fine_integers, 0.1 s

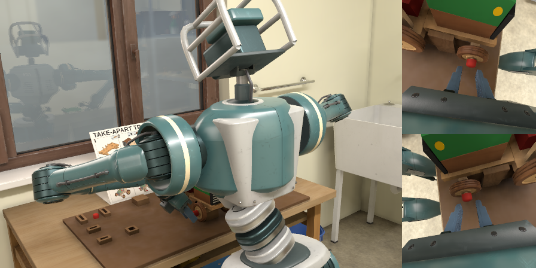R 299 -188 59, -1 56 -83, 100 1 0, 30. L 298 0 58, 0 -57 -82, -100 0 0, 30. Base. Camera -709 647 640, 79 -56 -25, -58 -81 -4
29944,-18811,5863,-18712,-18855,-5710,2956,29761,-48,5843,18817,-18702,5820,2976,0,0,0

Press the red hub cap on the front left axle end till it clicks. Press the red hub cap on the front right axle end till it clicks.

29965,-18950,5883,-19757,-19788,-4292,2956,29728,93,5900,19780,-19676,4496,2976,0,-8,0
